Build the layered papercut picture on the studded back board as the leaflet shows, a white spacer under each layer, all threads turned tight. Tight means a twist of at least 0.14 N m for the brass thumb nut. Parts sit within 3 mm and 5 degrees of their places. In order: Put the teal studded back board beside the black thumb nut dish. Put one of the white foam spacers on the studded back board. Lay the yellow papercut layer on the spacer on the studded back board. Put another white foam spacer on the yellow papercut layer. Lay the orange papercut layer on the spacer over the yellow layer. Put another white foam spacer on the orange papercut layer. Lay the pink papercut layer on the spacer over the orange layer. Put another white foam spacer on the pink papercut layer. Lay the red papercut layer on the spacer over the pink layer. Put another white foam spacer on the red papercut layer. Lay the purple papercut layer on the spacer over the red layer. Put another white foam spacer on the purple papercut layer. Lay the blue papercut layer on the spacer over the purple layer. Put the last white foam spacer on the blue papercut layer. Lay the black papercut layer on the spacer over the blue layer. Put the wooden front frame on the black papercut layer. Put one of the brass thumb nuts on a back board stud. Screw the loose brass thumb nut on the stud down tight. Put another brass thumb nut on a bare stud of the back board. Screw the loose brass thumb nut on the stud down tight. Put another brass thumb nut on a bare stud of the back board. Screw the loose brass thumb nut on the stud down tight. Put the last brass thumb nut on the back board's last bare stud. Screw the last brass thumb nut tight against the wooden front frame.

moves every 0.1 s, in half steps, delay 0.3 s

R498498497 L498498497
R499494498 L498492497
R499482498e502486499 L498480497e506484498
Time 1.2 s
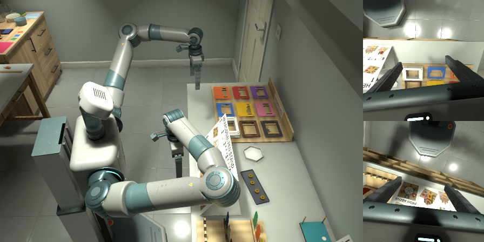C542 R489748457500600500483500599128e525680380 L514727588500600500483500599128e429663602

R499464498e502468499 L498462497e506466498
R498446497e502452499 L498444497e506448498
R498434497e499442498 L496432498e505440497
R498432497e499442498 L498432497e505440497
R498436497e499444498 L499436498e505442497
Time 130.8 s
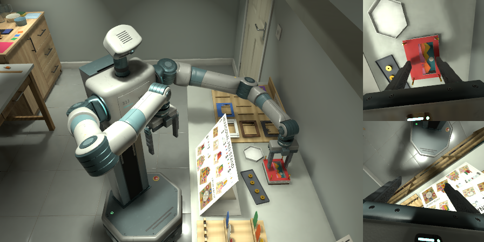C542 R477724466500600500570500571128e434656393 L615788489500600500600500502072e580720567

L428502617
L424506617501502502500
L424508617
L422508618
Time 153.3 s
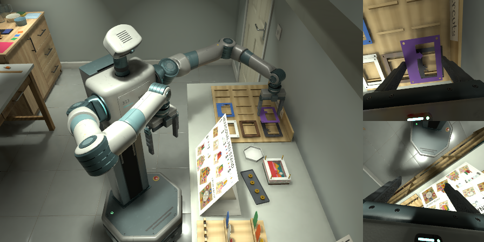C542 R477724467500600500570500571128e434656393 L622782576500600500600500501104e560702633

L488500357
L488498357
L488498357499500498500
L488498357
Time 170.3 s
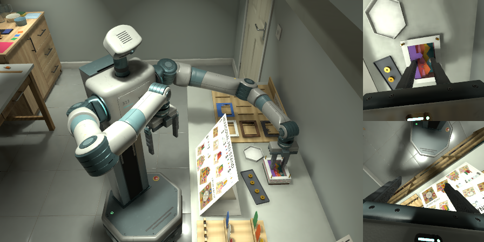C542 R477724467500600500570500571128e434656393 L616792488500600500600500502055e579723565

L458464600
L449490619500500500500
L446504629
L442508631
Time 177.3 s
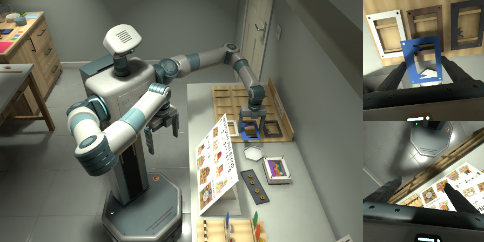C542 R477724467500600500570500571128e434656393 L591786546499600500600501501104e563706628

L550488364
L549490367
L549492367499498498500
L549494367e524512355
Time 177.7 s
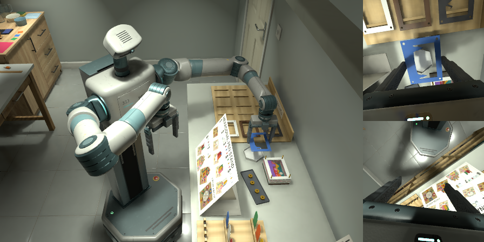C542 R477724466500600500570500571128e434656393 L600785524499600500600501501104e573715607

L549498367
L548500373
L538504394499500496500
L529506421
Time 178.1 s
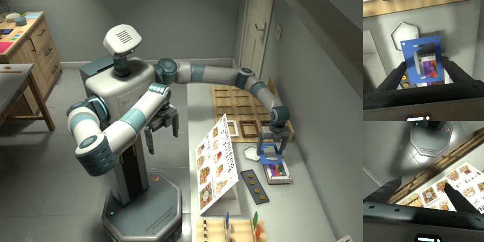C542 R477724467500600500570500571128e434656393 L608784501498600500600502502104e579719584

L516506456
hold
hold
hold
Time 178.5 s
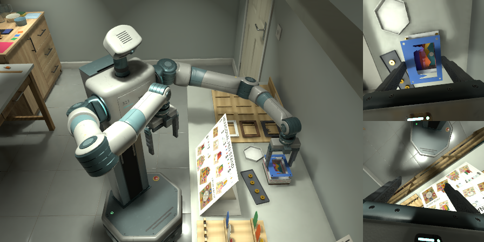C542 R477724466500600500570500571128e434656393 L615785483499600501600501502104e580720560

hold
hold
L497496502
L497496507
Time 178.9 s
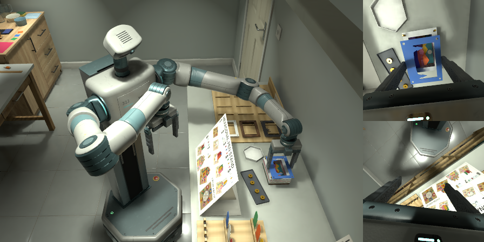C542 R477724467500600500570500571128e434656393 L616785483500600500600500502104e580720560

L496496512
L497498514
L497498517
L498498516
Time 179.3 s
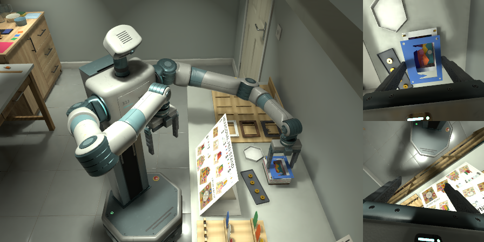C542 R477724466500600500570500571128e434656393 L616785483500600500600500502104e580720561

L497498514
L496500512
L496500512
L497500509
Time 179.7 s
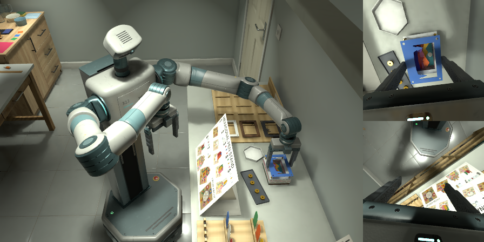C542 R477724467500600500570500571128e434656393 L616785486500600500600500502104e580720563

L498500508
L496502505
L498504504
L497506502
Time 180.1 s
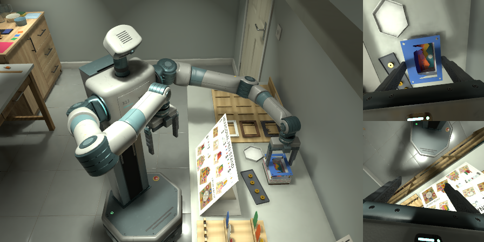C542 R477724467500600500570500571128e434656393 L616786487500600500600500502104e580720565

L498508501
L497510499
L497510499
L497510499
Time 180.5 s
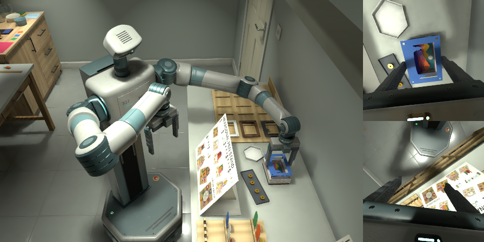C542 R477724467500600500570500571128e434656393 L616787488500600500600500502104e580720565

L496510501
L496510501
L496510501
L498510501
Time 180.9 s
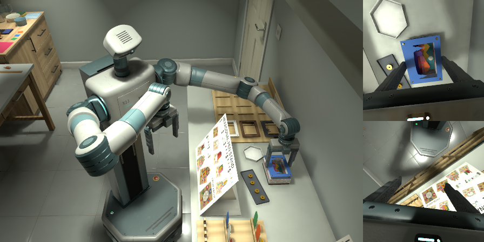C542 R477724467500600500570500571128e434656393 L616789488500600500600500502104e579721565

L498510501
L497510499
L497508499
hold
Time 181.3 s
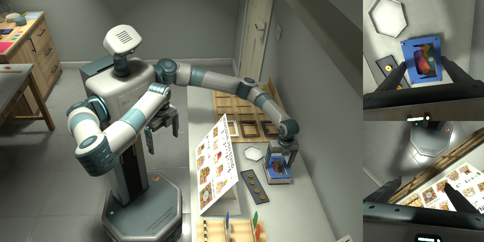C542 R477724467500600500570500571128e434656393 L616791488500600500600500502104e579723565

hold
hold
L496496501500500500510
hold
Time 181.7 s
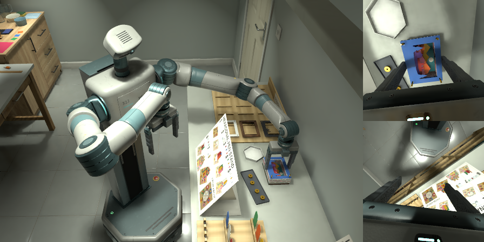C542 R477724467500600500570500571128e434656393 L616793488500600500600500502104e579723565

hold
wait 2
L497480499
L498458501500500500460
L485440522500500500460
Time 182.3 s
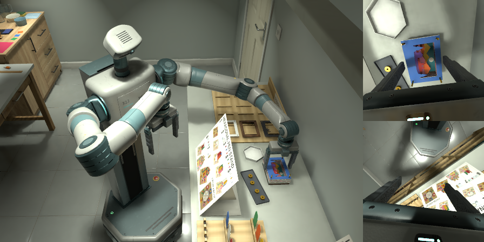C542 R477724467500600500570500571128e434656393 L616793488500600500600500502114e579723565

L468436550500500500460e507468558
L448452584500500500469e502476597
L432474607
L423496623
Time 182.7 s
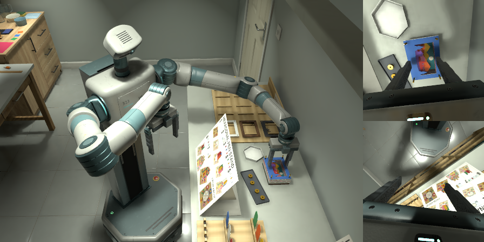C542 R477724466500600500570500571128e434656393 L614785491500600500600500502072e580720569

L419506625
L418510626
L418512626
L419514628501502502500
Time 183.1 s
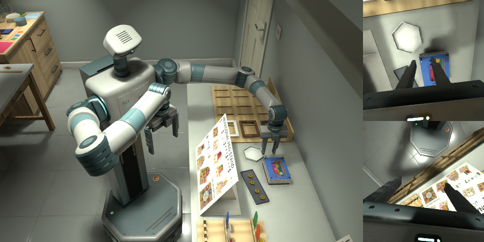C542 R477724467500600500570500571128e434656393 L604783507501600500600499502043e579718585

L419514628
L419514628
L419514628
L419516628
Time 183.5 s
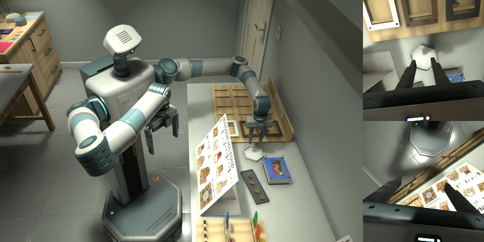C542 R477724467500600500570500571128e434656393 L592785527501600500600499501043e573715608

L419516628
L419518625
L421522621
L436528599499502503500
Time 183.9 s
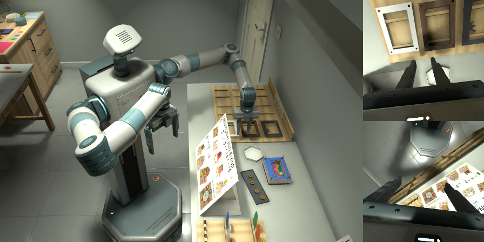C542 R477724467500600500570500571128e434656393 L577788551501600500600499501043e560704633

L453536571
L473532539
hold
hold
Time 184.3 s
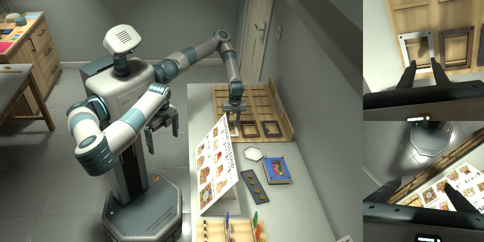C542 R476724467500600500570500571128e434656393 L566793569500600500600500500043e550692645

hold
L496498501
hold
L496500501
